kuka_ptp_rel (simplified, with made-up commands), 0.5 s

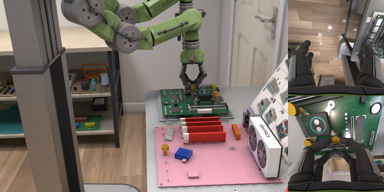R joints -40 12 26 60 138 118 4, 455 107 65, 4 -1 -100, -100 6 -4, 15, tips 17 -16 146, 18 15 146, -18 5 145, -18 -4 145. L joints 24 -13 52 77 69 -158 143, 435 357 168, 0 0 -100, 13 -99 0, 126, tips 18 74 147, 18 -74 147, -18 -74 147, -18 74 147. Torso joints 788. Base. Camera 368 -1186 588, -8 91 -41, 100 7 -4

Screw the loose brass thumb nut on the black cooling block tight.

R: PTP_REL {A1 2.03, A2 4.23, A3 -6.08, A4 2.20, A5 -1.34, A6 2.03, A7 60.08}
R: GRIP(0.0)
L: PTP_REL {A1 0.03, A2 -0.12, A3 0.07, A4 0.08, A5 0.04, A6 -0.03, A7 0.00}
